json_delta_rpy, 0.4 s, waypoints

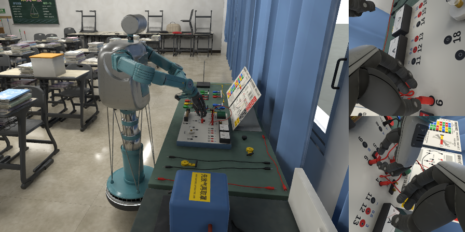R 533 -208 188, 44 -11 -89, 25 97 0, 18, tips 15 30 124, 24 64 125, 7 63 126. L 522 -76 94, 23 20 -95, -71 71 -2, 16, tips 14 -31 124, 24 -61 125, 6 -63 125. Base. Camera 553 -1674 759, -12 91 -39, 99 13 0

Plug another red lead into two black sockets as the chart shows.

{"right": {"position": {"x": -0.1, "y": 0.1, "z": -0.2}, "thumb": {"thumb_x": 0.0, "thumb_y": 0.1, "thumb_z": 0.0}, "middle": {"middle_x": 0.0, "middle_y": 0.7, "middle_z": 0.0}}, "left": {"position": {"x": -14.5, "y": -12.6, "z": 56.2}, "rotation": {"roll": 0.1, "pitch": 0.1, "yaw": 0.0}, "grip": 0.18, "thumb": {"thumb_x": 1.3, "thumb_y": 0.3, "thumb_z": 0.0}, "index": {"index_x": 0.0, "index_y": -1.3, "index_z": 0.6}, "middle": {"middle_x": 0.0, "middle_y": 0.1, "middle_z": -0.1}}, "base": {"forward": -0.1, "left": 0.2, "turn_left": 0.0}}
